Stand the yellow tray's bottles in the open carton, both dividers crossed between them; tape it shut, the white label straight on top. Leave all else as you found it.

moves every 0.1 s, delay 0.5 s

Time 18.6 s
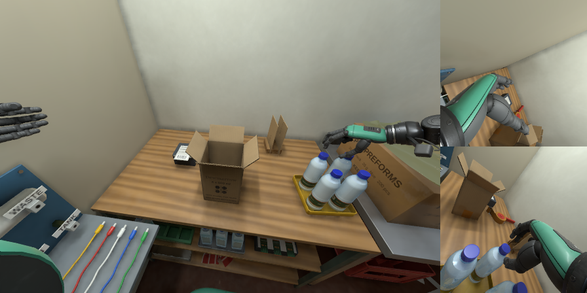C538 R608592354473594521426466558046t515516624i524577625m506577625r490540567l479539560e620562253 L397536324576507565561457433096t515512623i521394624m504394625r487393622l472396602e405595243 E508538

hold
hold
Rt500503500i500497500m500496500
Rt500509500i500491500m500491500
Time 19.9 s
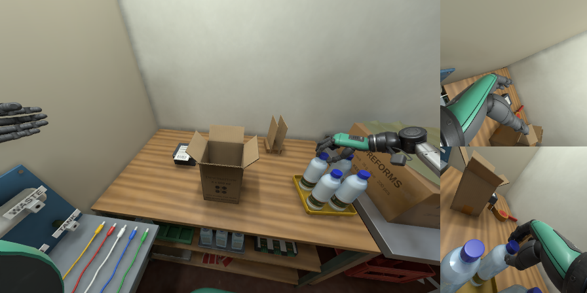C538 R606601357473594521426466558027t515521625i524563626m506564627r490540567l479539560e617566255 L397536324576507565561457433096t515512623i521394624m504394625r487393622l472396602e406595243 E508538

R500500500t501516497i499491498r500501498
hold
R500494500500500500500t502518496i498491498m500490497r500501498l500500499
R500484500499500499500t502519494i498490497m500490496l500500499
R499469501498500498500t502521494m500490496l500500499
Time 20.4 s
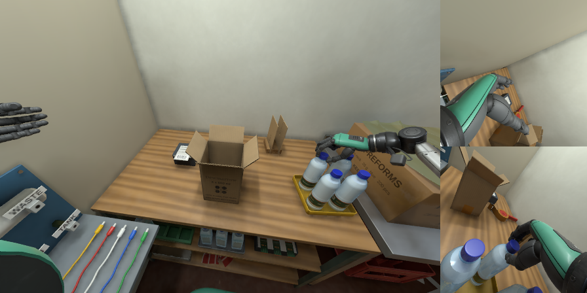C538 R606601357474594521426466558025t515525624i524566625m507566626r490540563l479540557e617566255 L397536324576507565561457433096t515512623i521394624m504394625r487393622l472396602e405595243 E508538

R499456500498500497500t502522493r500500499l500500499
R499446499t502524493i498491497
R500441498499500499500
R500441499t502525492i498489497m500489496r500501499l500501499
R499442499499500499500t502526491m500489495e501475511
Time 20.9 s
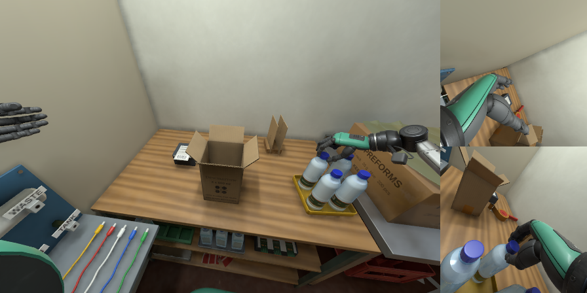C539 R606599356474595520425468558024t516525625i524564626m506564626r490542560l478540555e618565255 L397536324576507565561457433096t515512623i521394624m504394625r487393622l472396602e405595242 E508538

R498442500t502527491i499488496m500488495r499501498l500501499e499474512
R497442499499500499500t502528490i498487496l501500499e496474515
R492444499t502529489m499487494e494475515
R487445500e492476515
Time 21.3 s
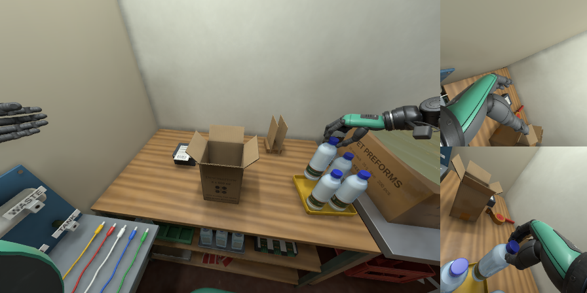C539 R606579356478596518424471559024t516525625i523564625m506564625r490541559l478540554e619557257 L397536324576507565561457433096t515512623i521394624m504394625r487393622l472396602e405595243 E508538

R480448500500499499500t503531489i498486495m499486494r500500499l500500499e491476514
R472453501t503532488i498485494m500485493
R464461502499500499500
R457469502
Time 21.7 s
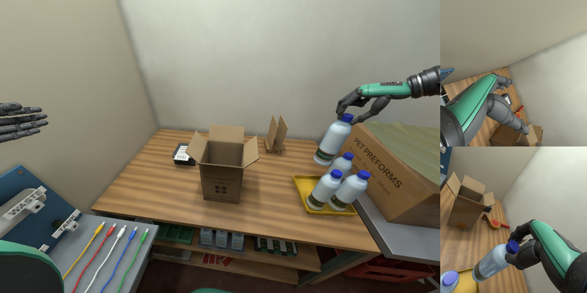C539 R605555356479596517424473559023t515526625i524564625m506564625r490543558l478541553e619547262 L397536324576507565561457433096t515512623i521394624m504394625r487393622l472396602e405595242 E508538

R453478502
R450485502
R450491502
R449494503e490498510
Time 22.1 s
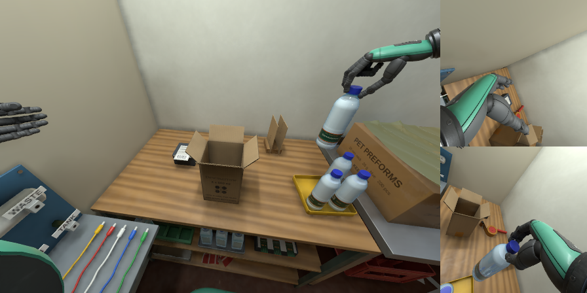C539 R597534357480597516423474559023t515526624i524564625m505564625r490542557l478541552e615537268 L397536324576507565561457433096t515512623i521394624m504394625r487393622l472396602e405595243 E508538

R449497503
R449497502
R449498502
R449498503
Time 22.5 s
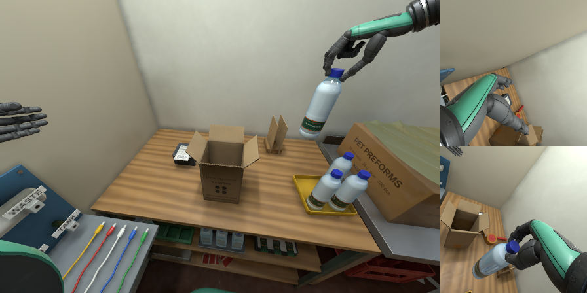C539 R578525358481597515423476559023t515526624i524563625m506564625r490542557l478541552e611535273 L397536324576507565561457433096t515512623i521394624m504394625r487393622l472396602e405595243 E508538

R448498503
R449498502
R449498502e479492513
R449497502
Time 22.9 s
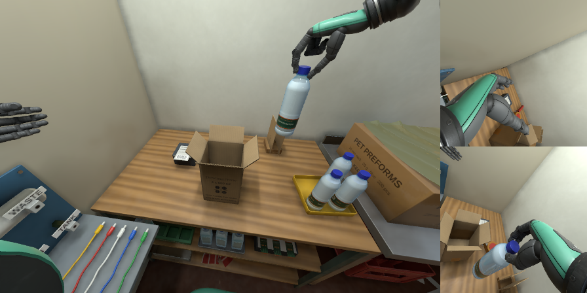C539 R557524359481597515423476559023t515526624i524563625m506564625r490542557l478541552e606535278 L397537324576507565561457433096t515512623i521394624m504394625r487393622l472396602e405595242 E508538

R451498502
R455499502
R460503502
R465505501
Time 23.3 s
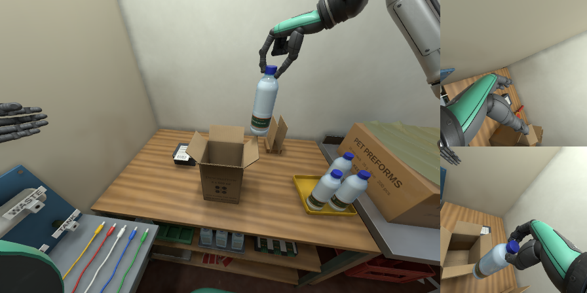C539 R535524360481597515423476559023t515526624i524563625m506564625r490542557l478541552e597534284 L397537324576507565561457433096t515512623i521394624m504394625r487393622l472396602e405595242 E508538

R469507501
R472508501i497487496m500487494r500501499l500501499
R480506500
R491502500
